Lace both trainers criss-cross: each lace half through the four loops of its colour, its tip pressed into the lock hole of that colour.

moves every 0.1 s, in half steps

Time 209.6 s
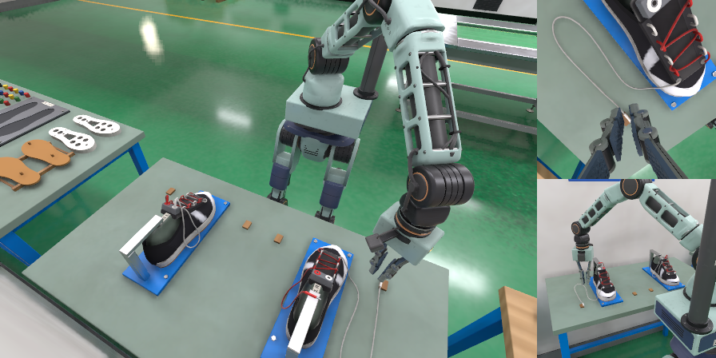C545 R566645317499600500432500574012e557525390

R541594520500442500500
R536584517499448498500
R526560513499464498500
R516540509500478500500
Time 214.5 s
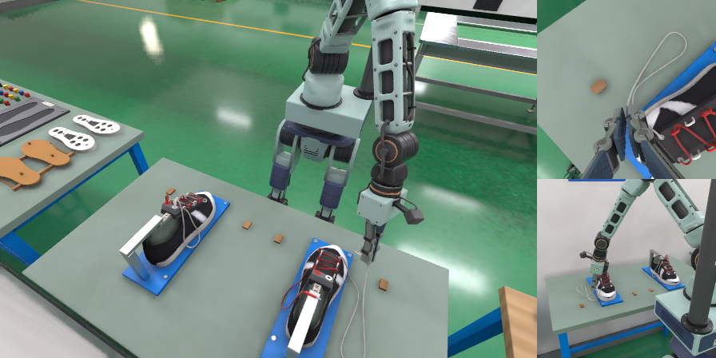C545 R562647329500594467426478436005e549511403

R469484519485442510500
R461486515484442511500
R452490509484446511500
R447496508485454510500
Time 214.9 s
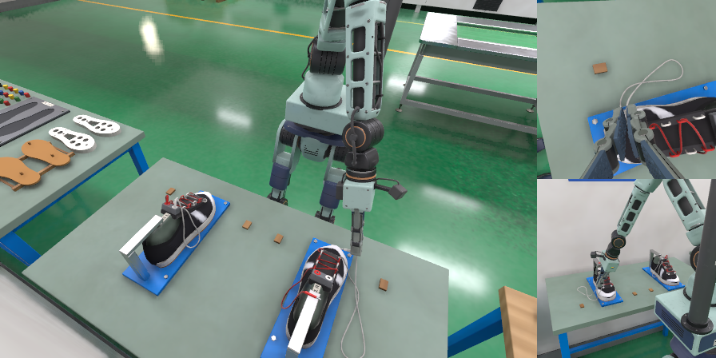C545 R554644333508590458463463415005e540507408

R451500503487468509500
R463504499490482507500
R482504498
R494500499
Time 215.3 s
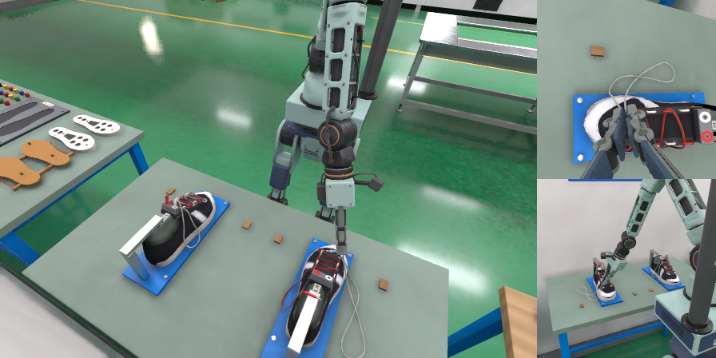C545 R546645333512587453479456413005e536507408

R497500499501500502500
hold
hold
R491504497499504498500
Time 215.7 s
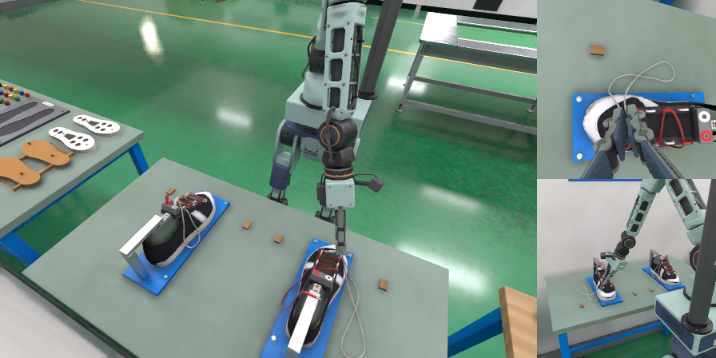C545 R546645333511588453480456412005e536507408

R484508494498506497500
R479508495497510495500
R479504498497514495500
R481504501500518500500
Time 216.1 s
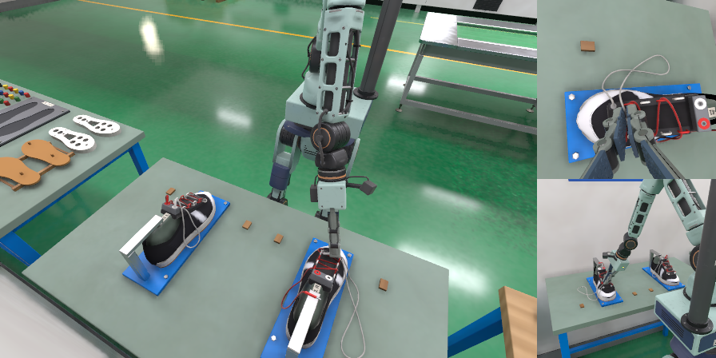C545 R542646332511586451472455415005e537508407

R481506501502520506500
R483506500503520508500
R484504501503520508500
R488502501502512506500
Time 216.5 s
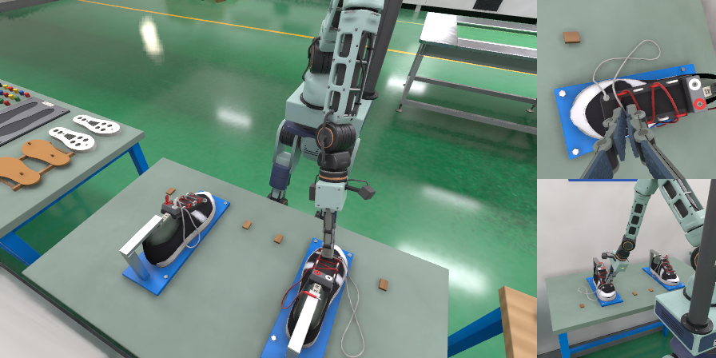C545 R538647332501587451462455419005e547508406

R496500501499504503510
R497500499500502500506
hold
hold
